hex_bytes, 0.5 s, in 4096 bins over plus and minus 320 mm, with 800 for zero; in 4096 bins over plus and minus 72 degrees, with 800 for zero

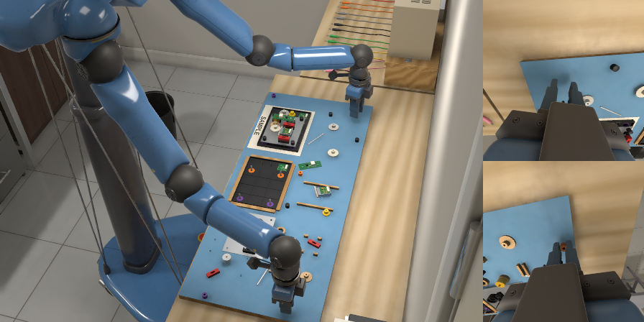R 26 1351 854, 0 100 0, -30 0 -95, 12. L 300 1342 1594, 0 100 0, -54 0 -84, 25. Base. Camera 1400, -5 70 72, 100 7 0

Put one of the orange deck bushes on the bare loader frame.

6B856D732800800800E9F79489B825800800800BCE800800800
